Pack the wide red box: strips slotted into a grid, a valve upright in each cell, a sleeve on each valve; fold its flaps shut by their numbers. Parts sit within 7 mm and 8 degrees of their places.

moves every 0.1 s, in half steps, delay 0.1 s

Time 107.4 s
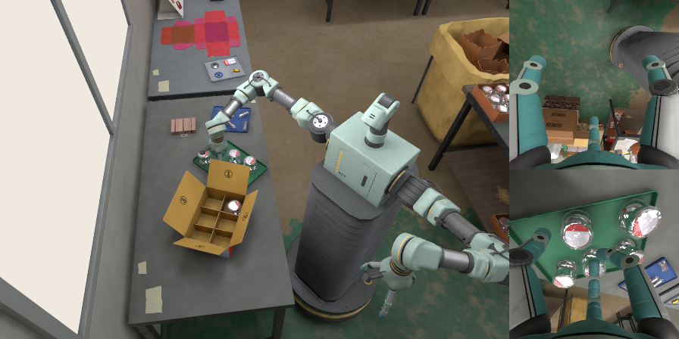C552 R454853547499599514486486598050t500425646i510506647m490506646e505771583 L593777352500600500434500575142t500582647i571459647m429459647e661736351

hold
hold
R502504500
R502514502
R501532506
R502544509
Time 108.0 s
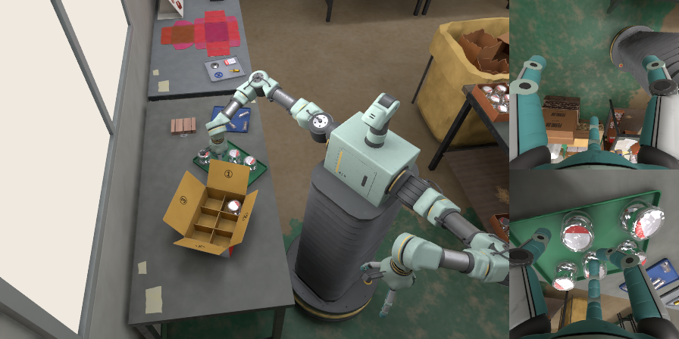C552 R454855547499599514487486598050t500425646i510506647m490506646e505771583 L593777352500600500434500575142t500582647i571459647m429459647e661736351

R503548507
R501542504
R503532496
R503522493
hold
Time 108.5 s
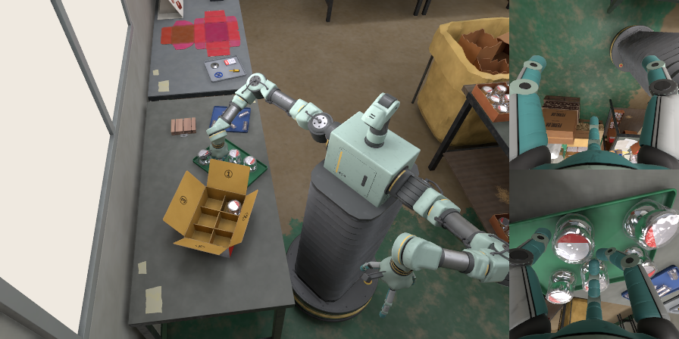C552 R454864548499599514487486598050t500425646i510506647m490506646e503773581 L593777352500600500434500575142t500582647i571459647m429459647e661736351

hold
hold
Rm500499500
hold
hold
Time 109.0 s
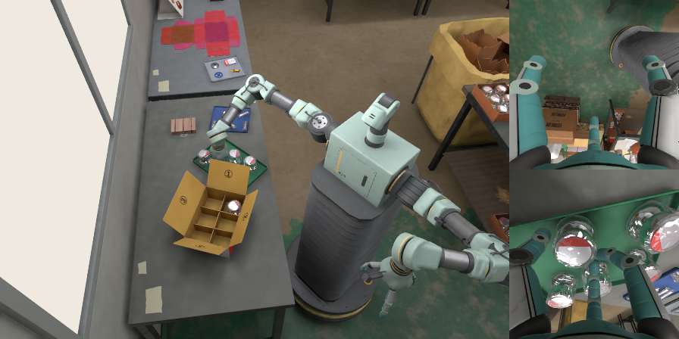C552 R454866548499599514487486598050t500425646i510506647m490506646e502773580 L593777352500600500434500575142t500582647i571459647m429459647e661736351

Rt500514500i498499500m502499500
hold
Rt500512500
Rt500514499i498498499m502498499
Rt500518499i497496498m503495498
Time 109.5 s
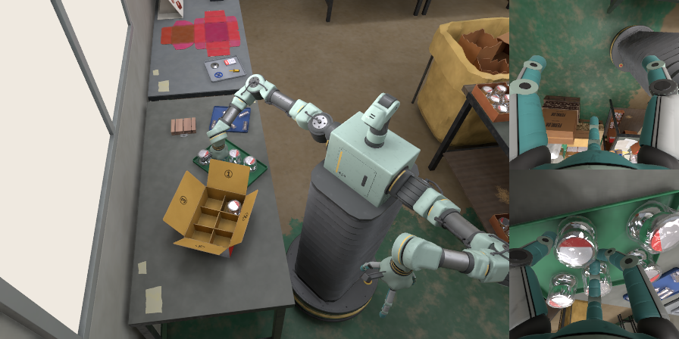C552 R454866548499599514487486598044t500434646i510507647m490507647e502773580 L593777352500600500434500575142t500582647i571459647m429459647e661736351

Rt500519500i496494498m504492498
Rt500519501i496490496m505488496
Rt500519503i495487495m505484495
Rt500517503i494484493m507482493
hold
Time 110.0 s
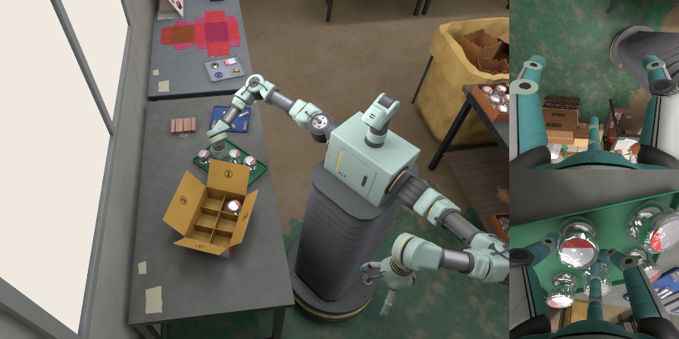C552 R454866548498599514487486598042t500437647i510508648m491508648e502773580 L593777352500600500434500575142t500582647i571459647m429459647e661736351

R502500500
hold
hold
R502490498
R502476498
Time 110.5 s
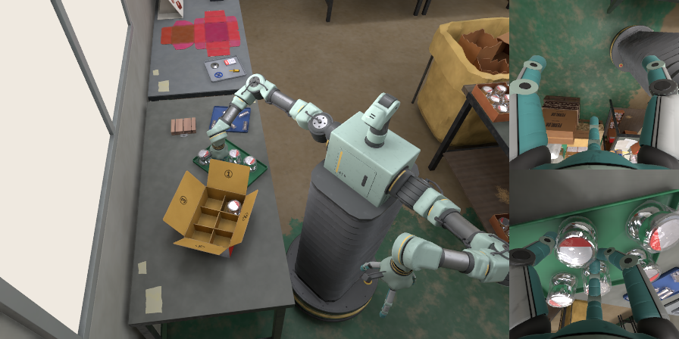C552 R454865548499599513487487598041t500435647i510505647m492506648e502773580 L593777352500600500434500575142t500582647i571459647m429459647e661736351

R502450498
R502420500500498500500e517488518
R504390499500494500500e524486521
R502370498500490500500e526486523
R503358496500488500500e521488518
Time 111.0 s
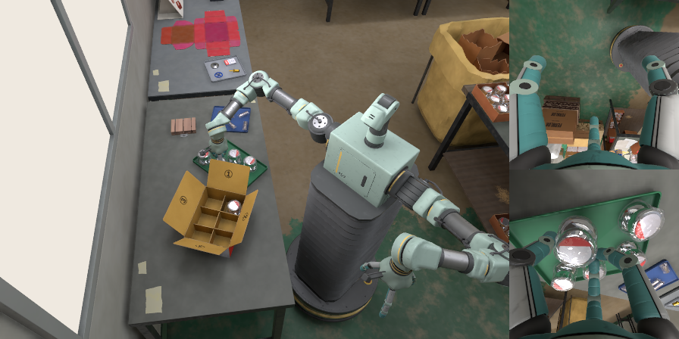C552 R454852547498599513485486598041t500434647i510504647m491505647e505771583 L593777352500600500434500575142t500582647i571459647m429459647e661736351

R503354494500486500500e514490511
R504354491500486500500
R503356486500486500500
R505358476500486498500
R504370460500486498500
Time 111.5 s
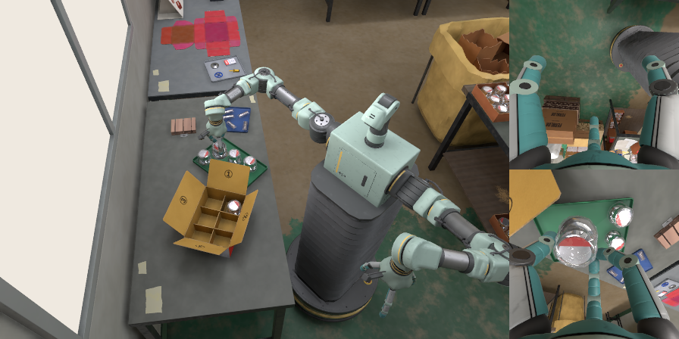C552 R454822546496599513475486596041t500434647i510504647m491505647e509768586 L593777352500600500434500575142t500582647i571459647m429459647e661736351

R504414427498486498500
R505464393498484500500
R505504371500484500500
R504522362500484500500
R505528360500486500500
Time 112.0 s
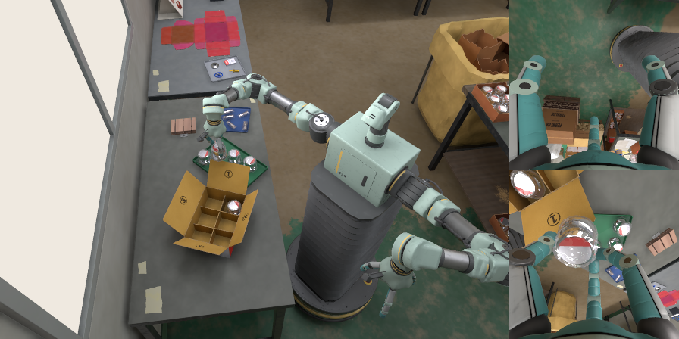C552 R454810527495599512464487592041t500434647i510504647m491505647e498769577 L593777352500600500434500575142t500582647i571459647m429459647e661736351

R505528360498486500500e428518407
R505528360498486500500e433504403
R504526362498484500500e439496396
R504528364500484500500e444502391
R504532364500484500500e449506386
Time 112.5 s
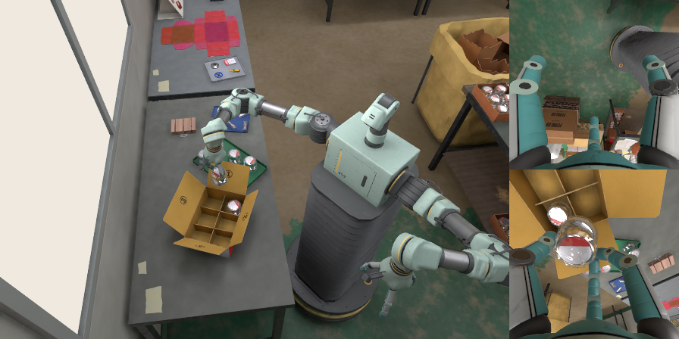C552 R455817498494599512454487588041t500434647i510504647m491505647e484773557 L593777352500600500434500575142t500582647i571459647m429459647e661736351

R504536364500484500500e455510383
R504540364498484502500e462512381
R504544366498484502500e470524380
R503550370498486502500
R504560376498486500500
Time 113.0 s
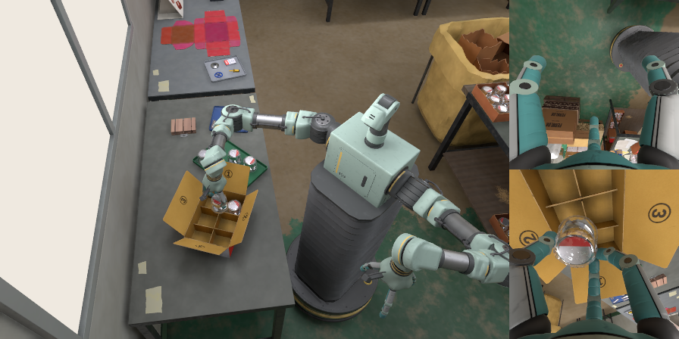C552 R455825469493599511444487582041t500434647i510504647m491505647e475775533 L593777352500600500434500575142t500582647i571459647m429459647e661736351

R504570387500488500500
R503578409500490500500
R503576433500492502500
R501562462498496502500
R501544482e504520480
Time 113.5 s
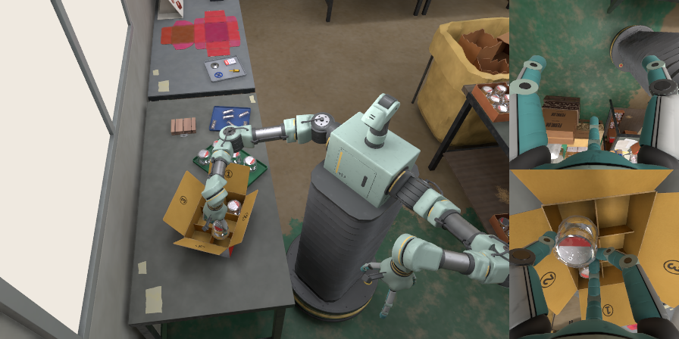C552 R455841447492599511438486577041t500434647i510504647m491505647e474783511 L593777351500600500434500575142t500582647i571459647m429459647e661736351

R501522496
hold
R502498502
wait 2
R501502504
R501512506
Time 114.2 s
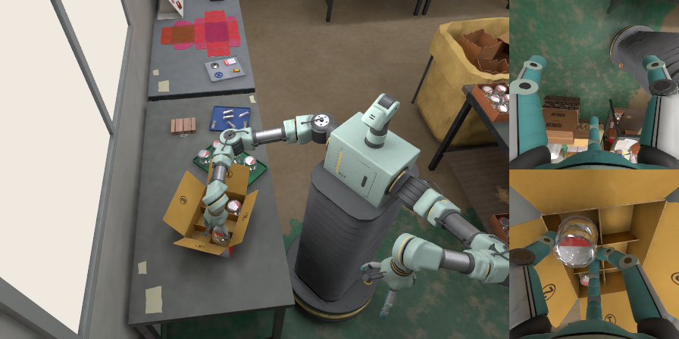C552 R455846446492599510438487577041t500434647i510504647m491505647e474786509 L593777352500600500434500575142t500582647i571459647m429459647e661736351

R501528506
R501542506498500500500
R501556504
R502562502
R502562502
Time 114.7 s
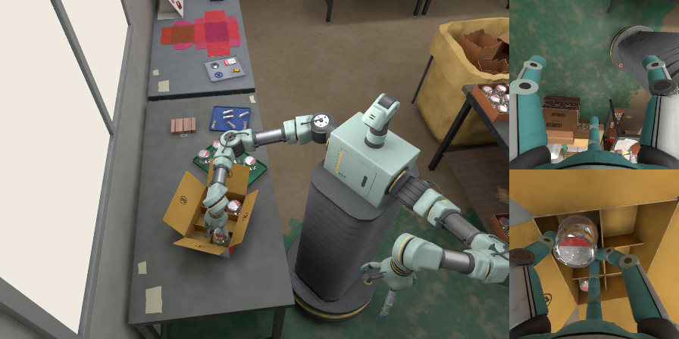C552 R455853447492599510438487577041t500434647i510504647m491505647e475790510 L593777352500600500434500575142t500582647i571459647m429459647e661736351

R502558502
R502544502
R502530502
R502514502
hold
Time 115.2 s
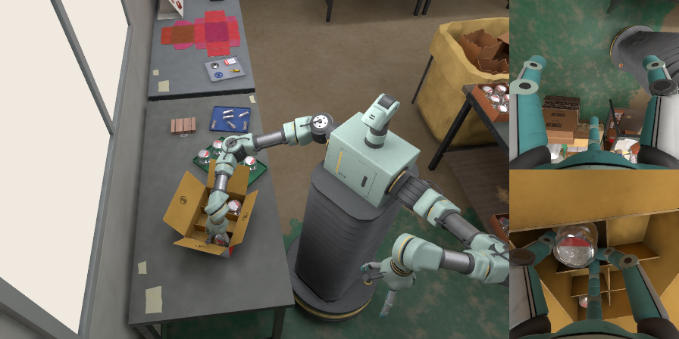C552 R455864447492599510438487577041t500434647i510504647m491505647e477796509 L593777352500600500434500575142t500582647i571459647m429459647e661736351

hold
hold
Rt500494500i500503500m498501499
Rt500489498i501504499m495503499
Rt500487497i501506499m493504500
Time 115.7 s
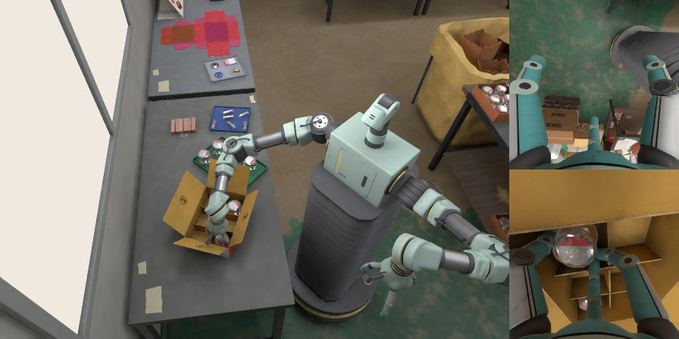C552 R455865447492599510438487577044t500431648i510505647m491505647e477797509 L593777352500600500434500575142t500582647i571459647m429459647e661736351

Rt500488497i501503499m495503499
Rt500494499i500499500m501500500
Rt500497501i500497501m503498500
Rm504498500
Rt500499501
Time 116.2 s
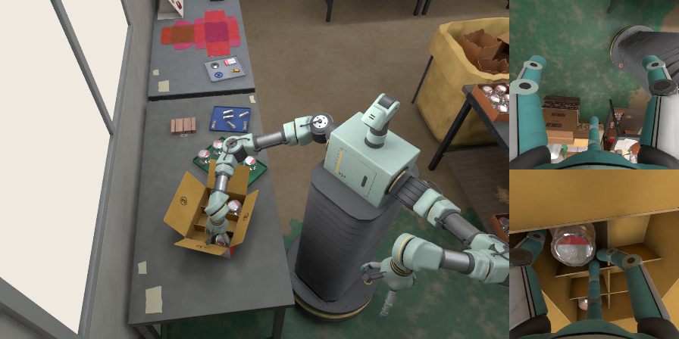C552 R455865447492599510438487577056t500419646i511507646m488507647e477797509 L593777352500600500434500575142t500582647i571459647m429459647e661736351

Rt500502500
hold
Rt500503500
Rt500503500
Rt500503500
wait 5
R501488504
R501476504
R502454502
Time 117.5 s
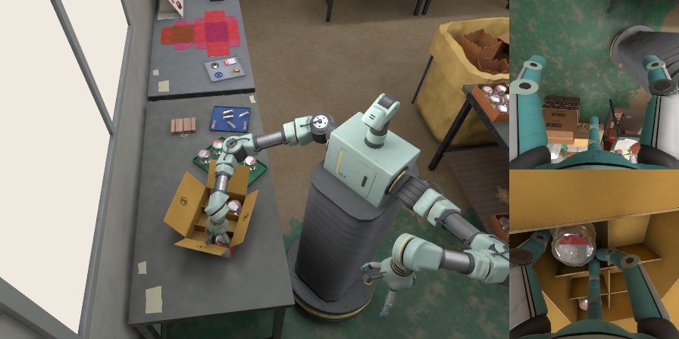C552 R455865447492599510438487577050t500424646i510506647m490506646e477797509 L593777352500600500434500575142t500582647i571459647m429459647e661736351

R502434502
R501406506
R502386513
R504372529e488432522
R507372548
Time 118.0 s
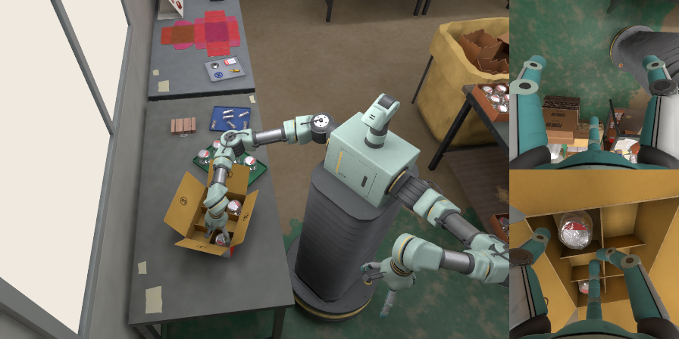C552 R455850447492599509438487577050t500424646i510506647m490506646e475788511 L593777352500600500434500575142t500582647i571459647m429459647e661736351

R510380573
R515394592
R519414612
R523432623502502500500
R527450632
